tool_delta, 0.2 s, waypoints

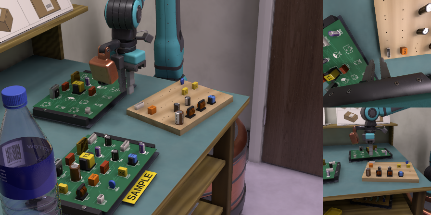R -111 666 1389, -1 100 0, 82 0 -57, 16. Camera 1582, -1 46 89, 100 2 0

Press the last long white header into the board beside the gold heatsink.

R505539518499501508500
